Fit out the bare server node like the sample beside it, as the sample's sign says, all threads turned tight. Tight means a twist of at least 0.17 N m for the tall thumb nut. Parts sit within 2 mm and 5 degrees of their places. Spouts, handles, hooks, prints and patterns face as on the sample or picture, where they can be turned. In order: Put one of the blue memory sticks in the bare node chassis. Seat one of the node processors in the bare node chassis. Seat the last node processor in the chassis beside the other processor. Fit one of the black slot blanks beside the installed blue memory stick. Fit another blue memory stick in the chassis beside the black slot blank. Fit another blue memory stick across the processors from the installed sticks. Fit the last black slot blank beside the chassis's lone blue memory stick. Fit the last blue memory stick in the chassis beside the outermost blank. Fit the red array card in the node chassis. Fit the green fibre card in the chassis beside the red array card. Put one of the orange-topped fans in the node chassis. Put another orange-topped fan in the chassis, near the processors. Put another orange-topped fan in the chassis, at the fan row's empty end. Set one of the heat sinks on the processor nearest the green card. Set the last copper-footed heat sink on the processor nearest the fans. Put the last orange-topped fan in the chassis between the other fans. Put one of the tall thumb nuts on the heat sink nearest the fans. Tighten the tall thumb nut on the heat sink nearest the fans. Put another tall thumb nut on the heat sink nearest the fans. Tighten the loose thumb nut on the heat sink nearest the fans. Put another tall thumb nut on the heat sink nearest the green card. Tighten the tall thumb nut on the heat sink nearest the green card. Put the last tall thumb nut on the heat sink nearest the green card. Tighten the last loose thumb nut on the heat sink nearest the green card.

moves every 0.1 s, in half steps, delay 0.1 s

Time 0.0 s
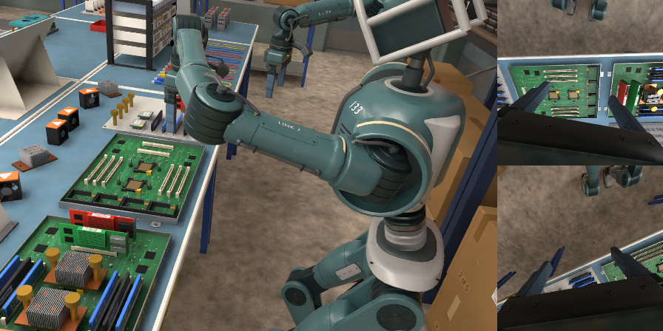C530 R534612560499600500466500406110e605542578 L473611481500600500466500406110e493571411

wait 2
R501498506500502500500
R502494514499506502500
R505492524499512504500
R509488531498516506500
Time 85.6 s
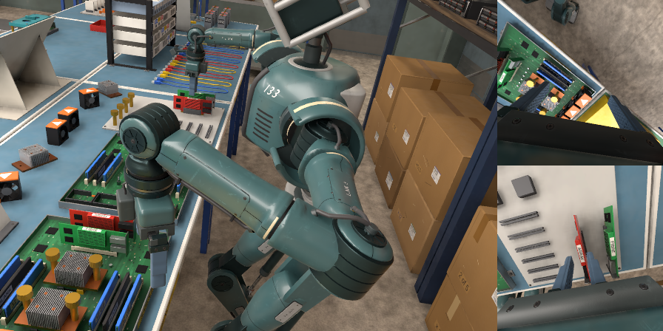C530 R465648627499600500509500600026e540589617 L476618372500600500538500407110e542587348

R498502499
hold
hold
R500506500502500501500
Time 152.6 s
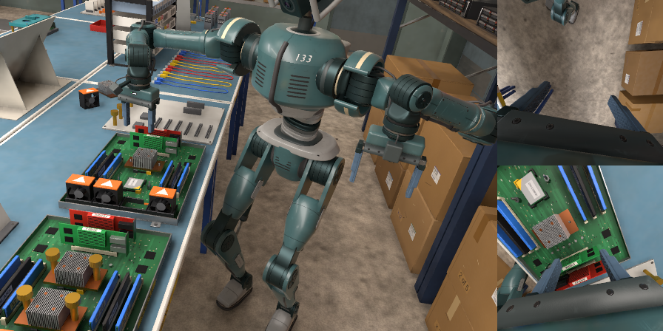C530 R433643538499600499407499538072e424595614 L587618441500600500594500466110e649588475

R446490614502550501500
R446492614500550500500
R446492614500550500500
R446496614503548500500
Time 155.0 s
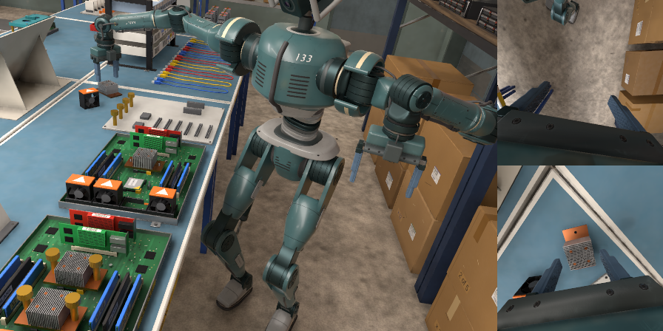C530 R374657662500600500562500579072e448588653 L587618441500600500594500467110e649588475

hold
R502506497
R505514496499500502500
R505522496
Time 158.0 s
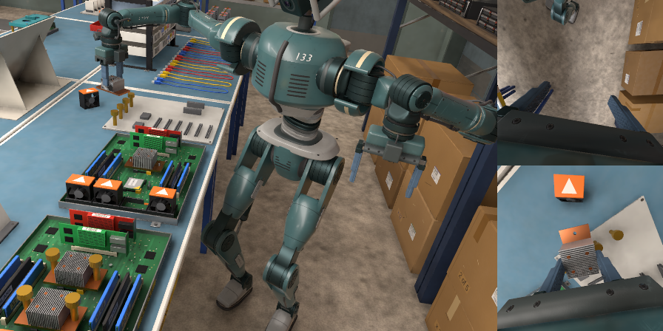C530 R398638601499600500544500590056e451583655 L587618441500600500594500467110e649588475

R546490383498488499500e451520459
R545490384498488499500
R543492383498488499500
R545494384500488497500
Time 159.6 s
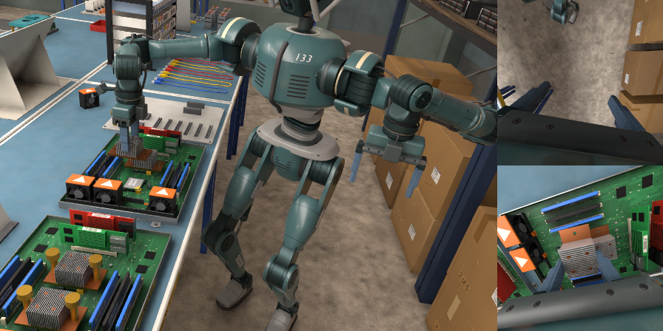C530 R436643503500600500513500599056e423600579 L587618441500600500594500466110e649588475

R518544451497494500500e515514459
R508536476e510516480
R503526492
R500512500500500500500
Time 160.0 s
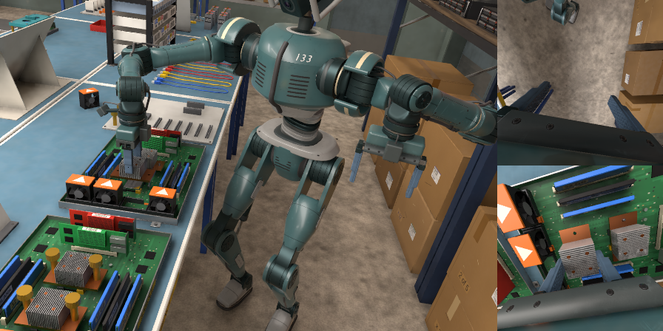C530 R440652493500600500509500600056e427603568 L587618441500600500594500466110e649588475

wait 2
R500498500
R502500501500498503500
R502506501
R502508501500500500500
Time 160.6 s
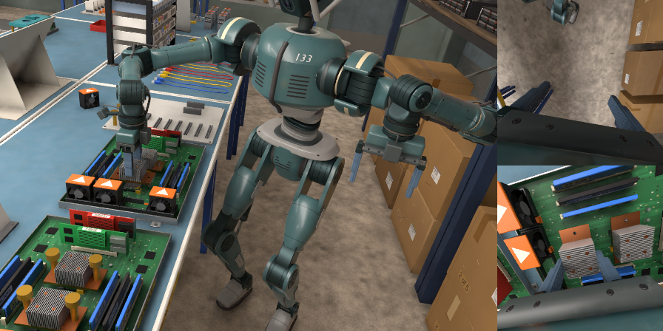C530 R440654493499600500508500600056e427605568 L587618441500600500594500466110e649588475

R502510501
R500510500
R500510500
R500508500
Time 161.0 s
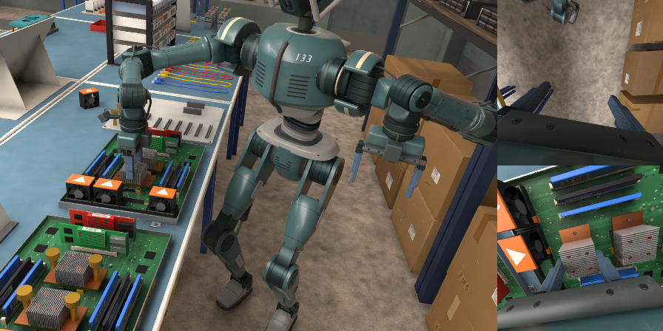C530 R440657493499600500509500600056e428606568 L587618441500600500594500467110e649588475

R500508500
R500508500
hold
hold
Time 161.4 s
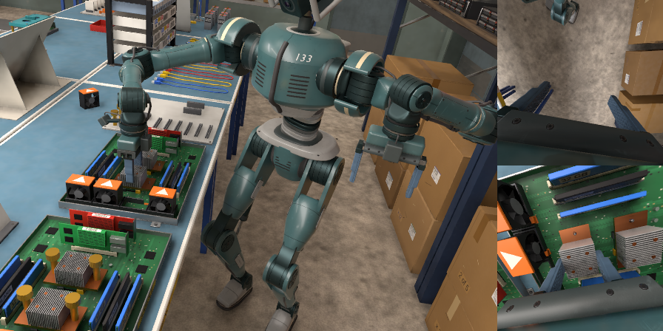C530 R440659493499600500509500600056e428606568 L587618441500600500594500467110e649588475

R499504502500500500511
hold
R502502501
hold
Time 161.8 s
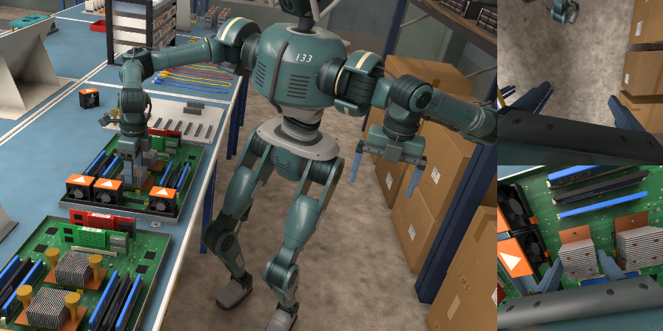C530 R440659493499600500509501600067e428607568 L587618441500600500594500466110e649588475

R500494500
R500486500
R498470503
R495450506500498500500
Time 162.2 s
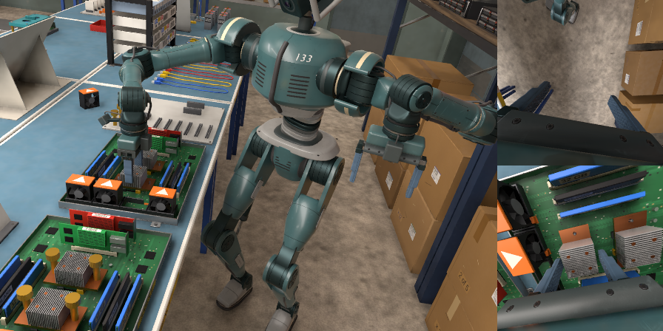C530 R440658493499600500509500600067e428606568 L587618441500600500594500467110e649588475

R484442528500494500487
R466446560500488500500
R452458586501484498500
R446466597501480498500
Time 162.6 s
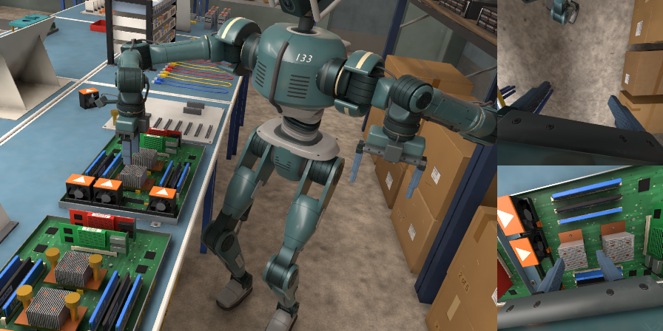C530 R435645503499600500502501600054e423600580 L587618441500600500594500466110e649588475

R444474600500480500500
R445480603500480500500
R443484605500480500500
R441488605500480500500
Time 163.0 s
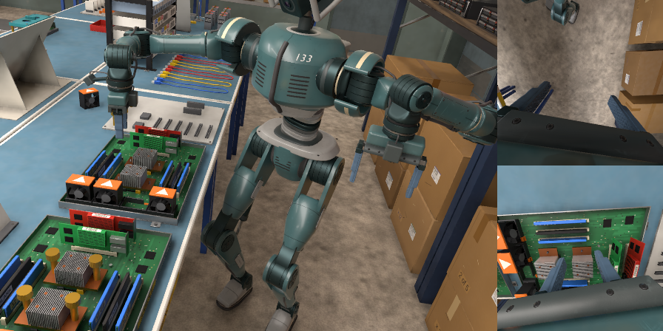C530 R424640522499600499489501599054e422598597 L587618441500600500594500466110e649588475

R442490604503480500500
R442492604503480500500
R442494604500480500500
R441496605500478500500
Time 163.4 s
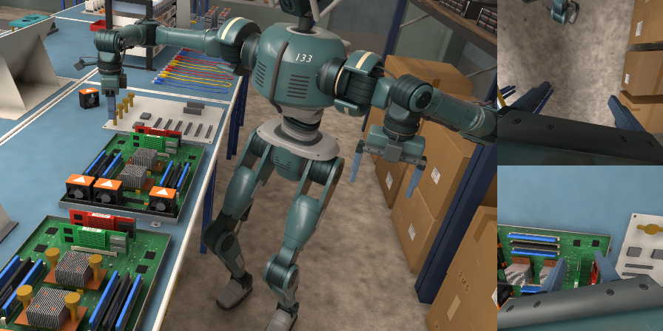C530 R409638548500600500472500596054e427593624 L587618441500600500594500467110e649588475

R442498606502478501500
R442498604502480501500
R441500605500480500500
R442502604500478500500
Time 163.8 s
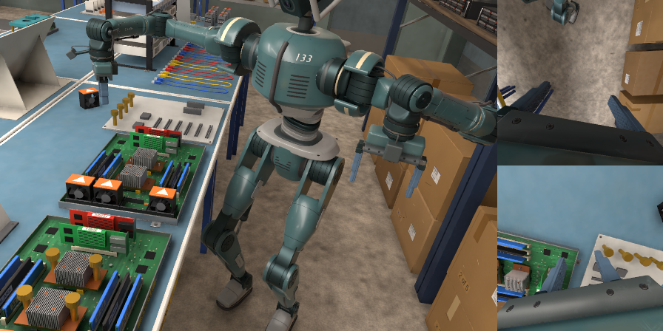C530 R397638572500600500457500590054e435589639 L587618441500600500594500467110e649588475

R443506605502478501500e528492540
R441508605502480501500
R441510605499480502500
R442514604500478500500
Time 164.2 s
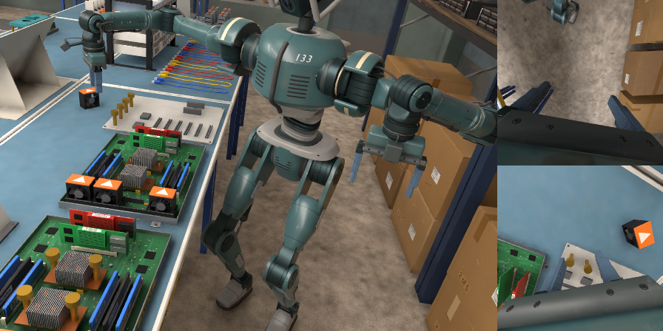C530 R385639592500600500445500584054e439587644 L587618441500600500594500466110e649588475

R443520602502480501500
R446526597502480501500
R454530583502484501500
R464536563502488501500
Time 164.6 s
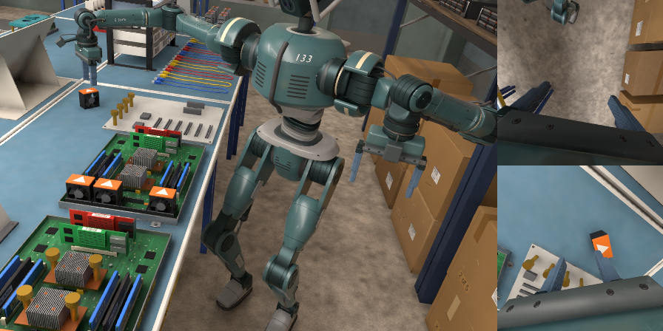C530 R372644617501600499432501573054e441586646 L587618441500600500594500466110e649588475

R477536538502492501500
R490530517502496501500
R498518503
R500508500
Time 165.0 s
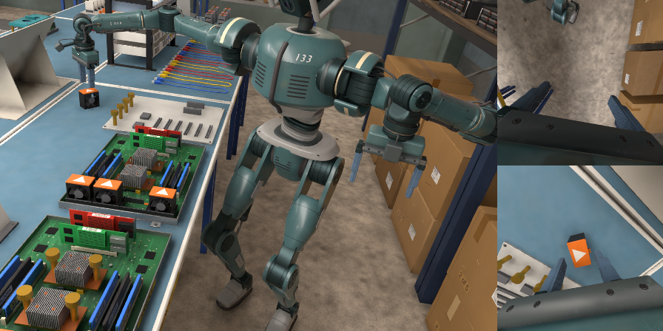C530 R368651624500600500428500570054e440587645 L587618441500600500594500467110e649588475

hold
hold
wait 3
R500498497
hold
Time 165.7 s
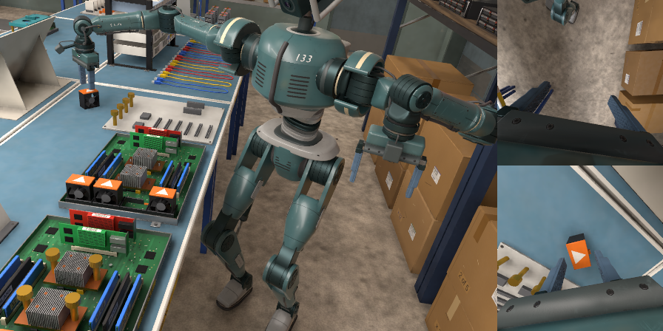C530 R368652624500600500428500570054e440587645 L587618441500600500594500467110e649588475

hold
hold
R502508501499498502500
R504516501499496502500
